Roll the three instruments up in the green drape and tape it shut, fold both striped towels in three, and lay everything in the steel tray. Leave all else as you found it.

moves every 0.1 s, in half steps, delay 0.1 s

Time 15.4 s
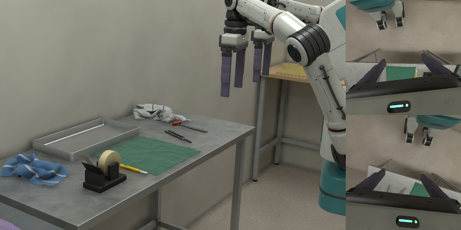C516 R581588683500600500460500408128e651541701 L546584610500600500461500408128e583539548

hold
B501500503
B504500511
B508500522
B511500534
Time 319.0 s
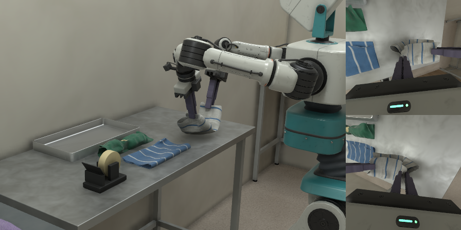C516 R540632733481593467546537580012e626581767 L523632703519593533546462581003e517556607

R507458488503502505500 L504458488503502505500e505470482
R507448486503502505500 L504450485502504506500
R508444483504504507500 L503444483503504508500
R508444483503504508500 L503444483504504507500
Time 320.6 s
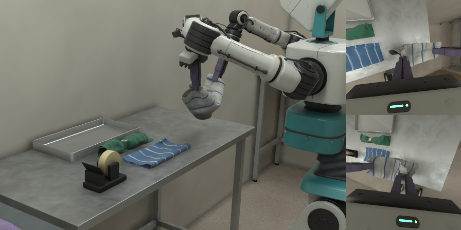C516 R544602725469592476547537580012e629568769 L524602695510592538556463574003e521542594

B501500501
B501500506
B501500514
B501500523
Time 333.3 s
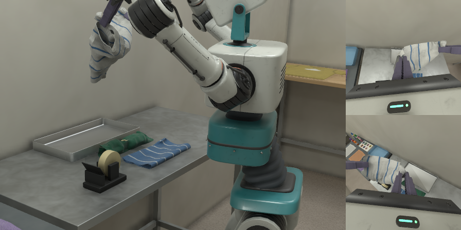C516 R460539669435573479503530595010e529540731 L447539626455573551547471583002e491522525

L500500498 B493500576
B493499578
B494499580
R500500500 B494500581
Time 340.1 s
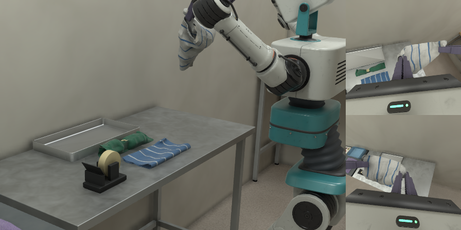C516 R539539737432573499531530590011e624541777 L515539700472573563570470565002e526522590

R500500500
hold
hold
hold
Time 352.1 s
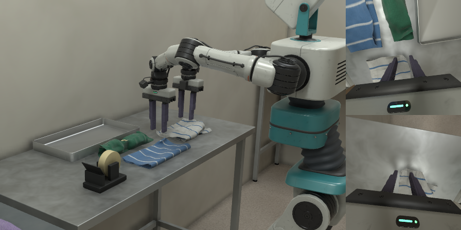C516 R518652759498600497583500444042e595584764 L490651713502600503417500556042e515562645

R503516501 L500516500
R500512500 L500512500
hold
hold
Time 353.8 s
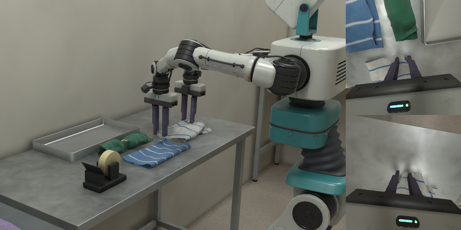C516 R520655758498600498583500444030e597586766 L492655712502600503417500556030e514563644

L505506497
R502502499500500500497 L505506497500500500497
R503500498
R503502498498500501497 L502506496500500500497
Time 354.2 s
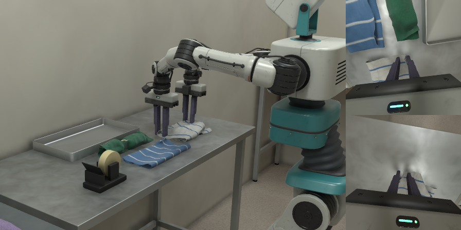C516 R521655757498600498583500444023e597586766 L493655712502600503417500555024e514562643

R502502499
R500502500499500498497 L502506499500500500497
hold
R500502500500500500497 L502506499500500500497
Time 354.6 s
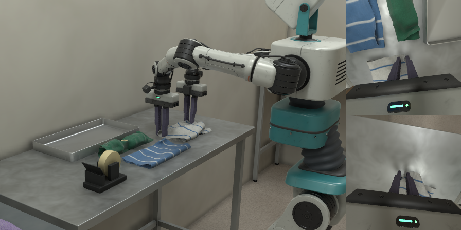C516 R522655757498600497583500444018e598586767 L493655712502600503417500555018e514562642

hold
R498502501500500500497 L501506497498500501497
hold
R500502500500500500497 L500506500500500500497
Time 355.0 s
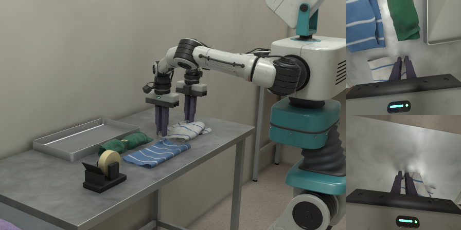C516 R522655757498600497583500444012e598586767 L493655711502600503417500555013e514562642

hold
R500502500500500500497 L499506498500500500497
R498502501500500500495 L499506498500500500495
hold
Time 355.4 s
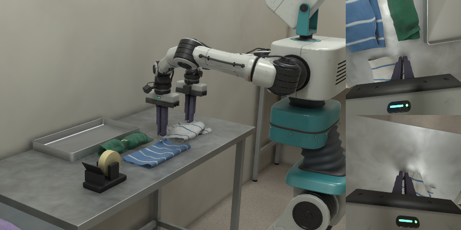C516 R522655757498600497583500444006e598586767 L493655711502600503417500555006e514562642

hold
hold
R504496502 L501498497
R506486501 L502488496
R507474500 L505474497
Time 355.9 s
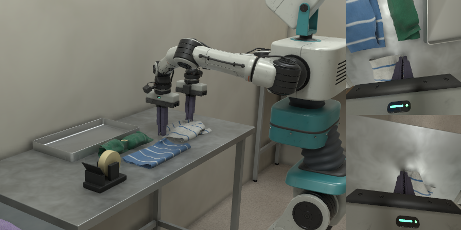C516 R522655757498600497583500445002e598586767 L493655711502600503417500555003e514561642

R508464497 L508464497
R508460495 L508460497
R508460495 L509460496
R513452494 L513452494
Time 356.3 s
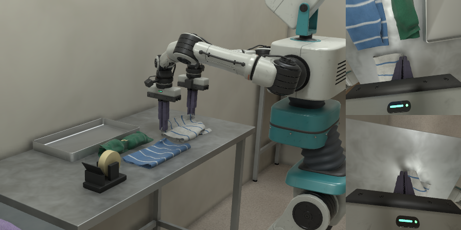C516 R523648756498600497583500444002e599583769 L495648711501600503417499555003e514557640

R516442492 L516442492
R520434490 L521434491
R521430489 L522430490e509452485
R521428489 L521428489
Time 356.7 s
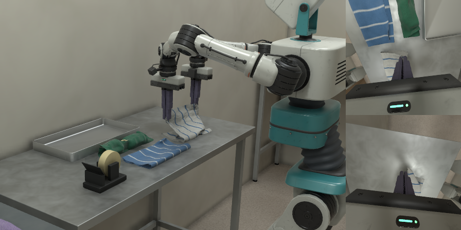C516 R527635754498600497583500444002e601578771 L498635709501600503417499555003e514549636

R518426491 L518426491
R513424494500500500500e504454502 L514424496e504480495
R507422500501500502500e504438500 L507420500500500500500e515466493
R500418504502500503500e505426497 L499418503502500503500
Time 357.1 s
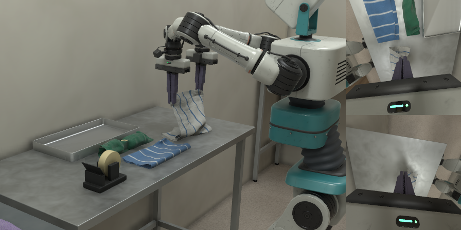C516 R531618752497600497583501444002e603569773 L502618707501600503417499555003e516540632

R499412506502500503500e503430491 L497414507503500505500
R496412505503500505500e503430486 L494414509503500505500
R493414507504500507500e505436485 L490414511503500505500
R490414511504500507500e504436481 L490414511504500507500
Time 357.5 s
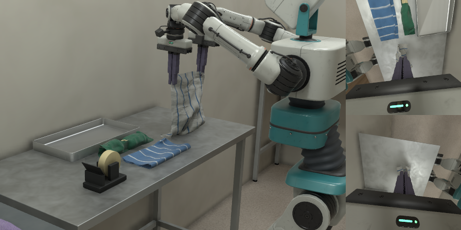C516 R531599754494600499583504444002e604554771 L502599709498600506417495555003e521532632

R489418512504500507500e499444477 L487418513505500508500
R482422512508500509500 L479424516507500510500
R476428518509500511500 L474428519507500510500
R469434522508500512500 L467432523507500510500
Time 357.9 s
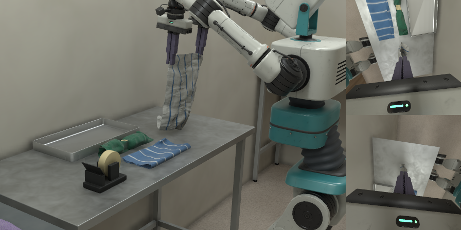C516 R528583756489599503583510445002e604542766 L499583711493599509417489555003e526526634

R464438526507500510500 L462438527508500512500
R462444527507500510500 L461446528508500512500
R465454523507500510500 L461454525504500509500
R471466521507500507500 L471466521503500508500
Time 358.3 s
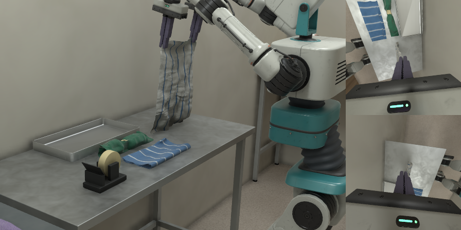C516 R521568761482598508582520446002e600535759 L492568716485598514419480554003e531525642

R478476517505500504500 L478476517504500507500
R488488508502500503500 L485486507
R497496502
hold
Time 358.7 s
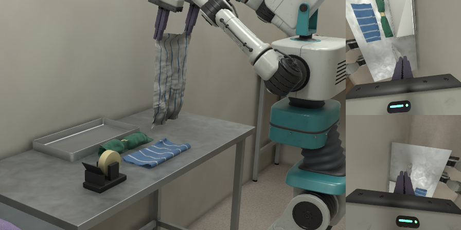C516 R516561765478597511581525446002e596532752 L486561720481597517420474554003e535527651

hold
R499500498
hold
hold
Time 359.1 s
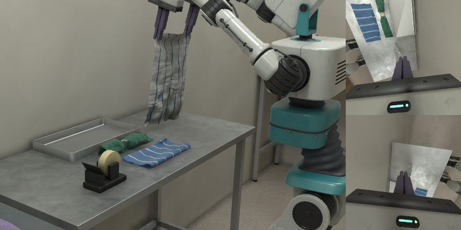C516 R516561765477597511580526446002e597532753 L486561720480597517420474554003e535527651

hold
hold
hold
hold
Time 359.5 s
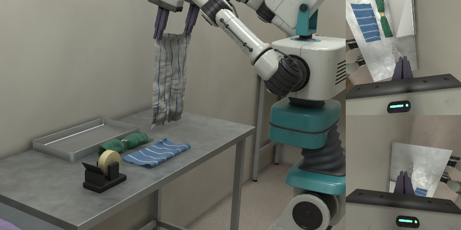C516 R516561765477597511580526446002e597532753 L486561720480597517420474554003e535527651

hold
hold
hold
hold
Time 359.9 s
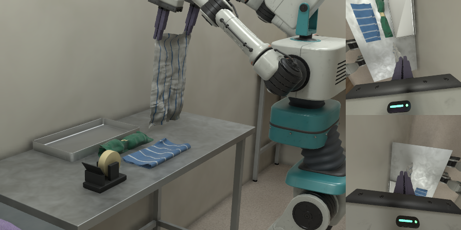C516 R516561765477597511580526446002e597532753 L486561720480597517420474554003e535527650

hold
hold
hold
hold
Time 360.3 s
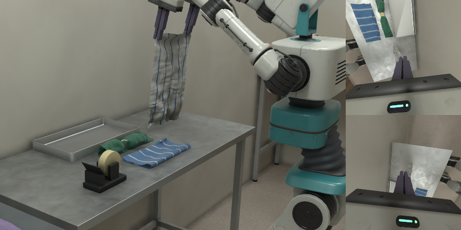C516 R516561765477597511580526446002e597532753 L486561720480597517420474554003e535527650

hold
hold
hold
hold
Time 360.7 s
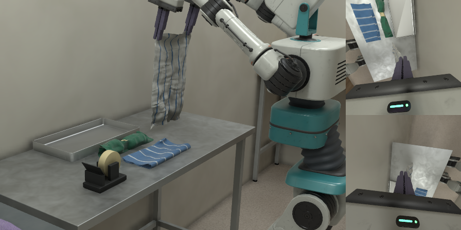C516 R516561765477597511580526446002e597532753 L486561720480597517420474554003e535527650

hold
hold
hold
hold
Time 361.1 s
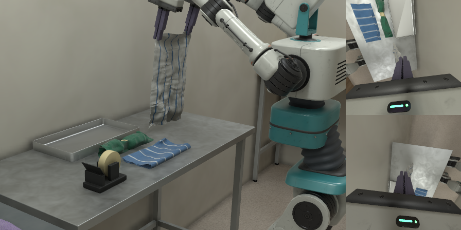C516 R516561765477597511580526446002e597532753 L486561720480597517420474554003e535527650

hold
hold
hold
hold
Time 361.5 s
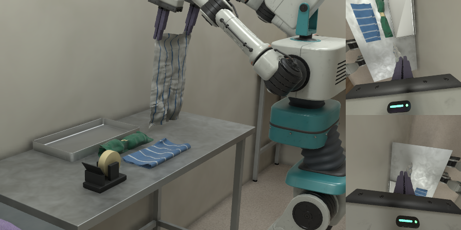C516 R516561765477597511580526446002e597532753 L486561720480597517420474554003e535527650

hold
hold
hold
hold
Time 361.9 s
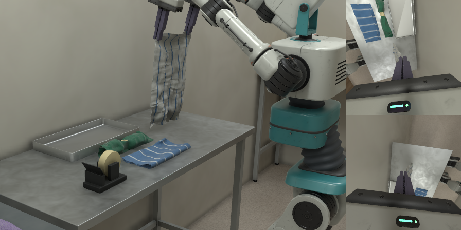C516 R516561765477597511580526446002e597532753 L486561720480597517420474554003e535527650

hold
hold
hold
R507506496 L505506497
R513512491 L515512493
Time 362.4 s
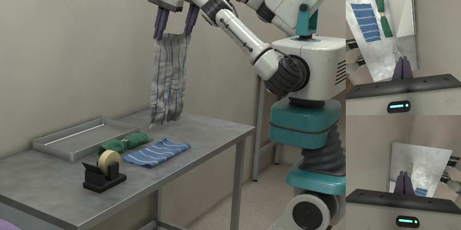C516 R516561765477597511580526446002e597532753 L486561720480597517420474554003e535527650

R521518489 L523518488499500498500
R528522484499500498500 L528522484
R532526484498500497500 L530524480499500498500
R533526481 L533524477
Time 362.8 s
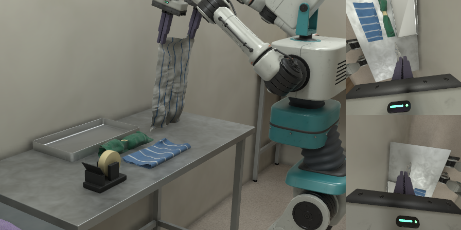C516 R520565762477597511580526447002e602534760 L490565718481597517420475554003e531524641

R537524476497500495500 L537524476498500497500
R540524474496500493500 L540524474496500493500
R540526474496500493500e527502520 L540526474496500493500
R539528472494500494500e532494517 L540528474496500493500
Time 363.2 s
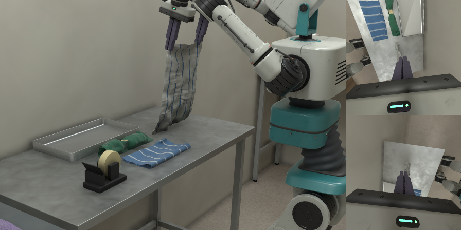C516 R528570757480597510581522446002e608537766 L498570713483597515419477554003e529521632

R541528471494500494500 L541528471497500492500
R542530473496500493500 L541530471497500492500
R540538474496500493500 L539536472496500493500e496494476
R539542472496500493500 L540542474493500493500
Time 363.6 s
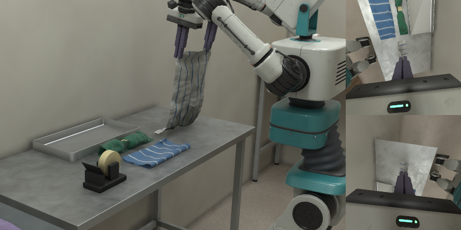C516 R537577751484598507582517445002e614537771 L507577706487598513418482554003e527521624

R540544474495500492500 L542546473495500492500
R540546474495500492500 L539548472495500492500
R538548473495500492500 L538548473496500493500
R538548473495500492500 L537548476496500493500
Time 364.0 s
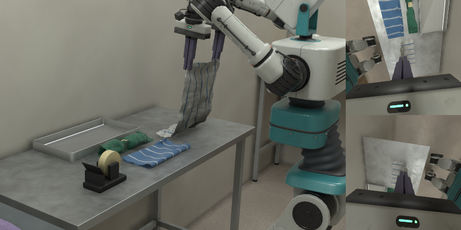C516 R546587745489599503583511445002e618541775 L516587700493599509417489555003e525521619

R539550475495500492500 L537548476495500492500
R537550476495500492500 L539548475493500490500
R537548476493500490500 L537550476493500490500
R536548474492500491500 L536550474493500490500
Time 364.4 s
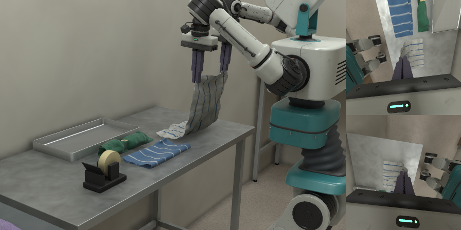C516 R555598739495600500583504444002e621546778 L525598695498600505417496555003e523523617

R537550476492500491500 L536550474493500490500
R537550476493500490500 L537550476493500490500
R535550477493500490500 L535548477493500490500
R534548478493500490500 L534548476493500490500
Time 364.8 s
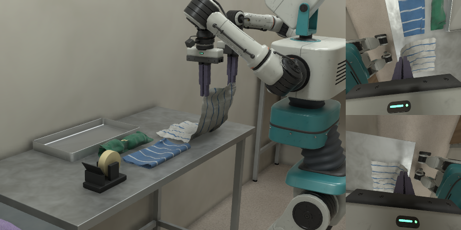C516 R562608734501600495583496444002e622551780 L532608690505600501417504555003e521526616

R534548478493500490500 L534548476493500490500
R534548476493500490500 L533546477493500490500
R533546477493500490500 L534546478493500490500
R534546478493500490500 L534546478493500490500
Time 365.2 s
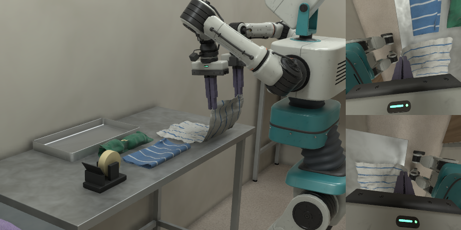C516 R570620729509599490582486445002e623557782 L541620684513599495417514555003e518530617

R532542479495500492500 L532542479495502492500
R527536483493500493500 L527536483495500492500
R522528486496500493500 L520528487496500493500
R515520490497500495500 L515522490497500495500
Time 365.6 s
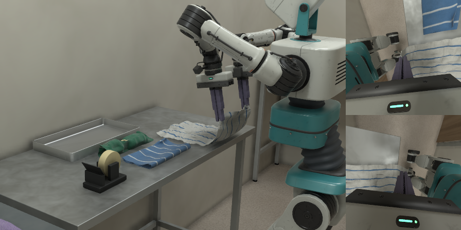C516 R577628724515598486581479445002e624562783 L547628680519598491419521555003e516535619

R508510495 L507512493
hold
R500500500
hold
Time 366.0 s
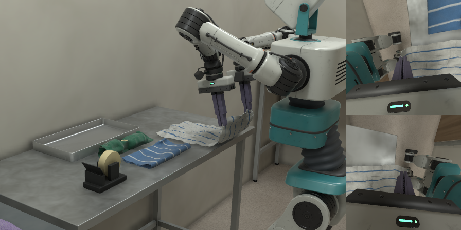C516 R579632723518597484580476446002e624563783 L549632678522597489419524554003e515536620

hold
R491500504e492492495 L492498505
R479500509 L482500509
R470500512 L472502511
R463502517 L462502515
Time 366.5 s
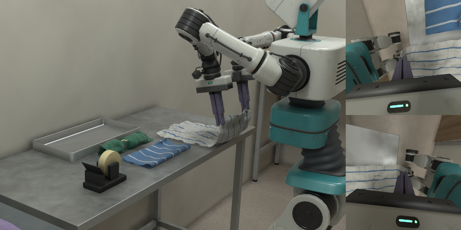C516 R576632724518597484580476446002e623562783 L547632680522597489419524554003e515537620

R460502519 L460502516
R459504517499500498500 L461504518499500498500
R460508516498500497500 L463508517498500497500
R463512517498500497500 L463512517498500497500
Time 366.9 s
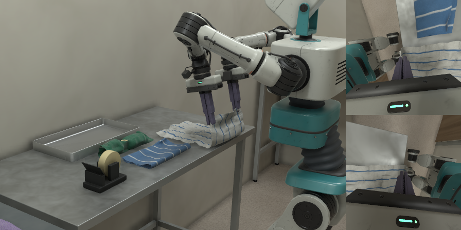C516 R567633728519597483580474446002e618563781 L538633683523597489420526554003e514540621

R466516517498500497500 L466516517498500497500
R466520517498500497500 L468520516498500497500
R468524516498500497500 L471524514498500497500
R471528514497500495500 L473528513497500495500
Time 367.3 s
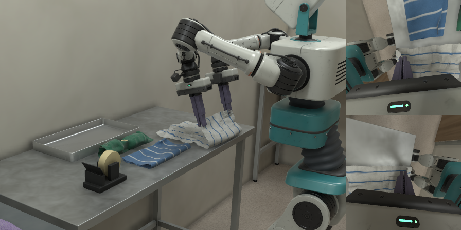C516 R560637732523595481579470447002e612566778 L531637687527595487421530553003e512545625

R475532514497500495500 L474532512497500495500
R479534511498500497500 L479534511498500497500
R480532510499500498500 L482532509499500498500
R485530507 L484530508
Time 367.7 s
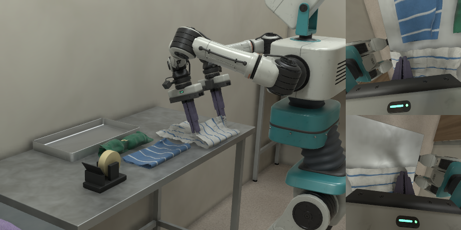C516 R555643734526594478578466447002e607570776 L526643689530594485422534552003e511551630

R489524505 L487526506
R492518503 L493518504
R495510503 L497508502
hold
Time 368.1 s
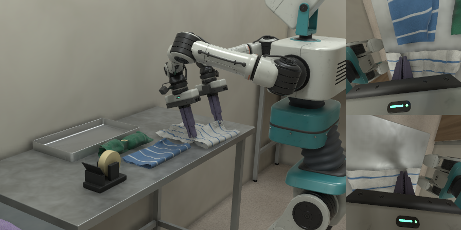C516 R552649735527594478578466448002e605573774 L523649691530594484422534552003e511556633

L500500500
hold
hold
R498506501504500507500 L497506502504500507500
R495510503508500512500 L495510503508500512500
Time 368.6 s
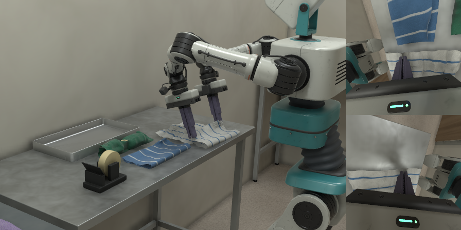C516 R552649736526594479578467447002e604573774 L523649691529594485422533552003e511556633

R496512505510500515500 L495512503510500515500
R495512503509500513500 L495512503510500515500e503478493
R497506502505500508500 L497506502
hold
